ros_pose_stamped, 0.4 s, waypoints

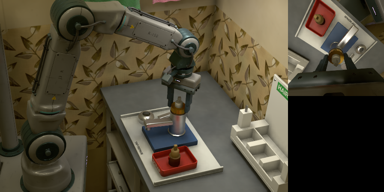R 470 144 974, 0 0 -100, -84 54 0, 48. Camera 268 -1086 1853, 6 82 -56, 100 -5 3
pose: {position: {x: 0.4704, y: 0.1442, z: 0.9740}, orientation: {x: -0.482, y: 0.876, z: 0.002, w: 0.001}}
gripper: {position: 0.0483}

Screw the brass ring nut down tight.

pose: {position: {x: 0.4702, y: 0.1434, z: 0.9741}, orientation: {x: -0.482, y: 0.876, z: 0.005, w: -0.003}}
gripper: {position: 0.0633}
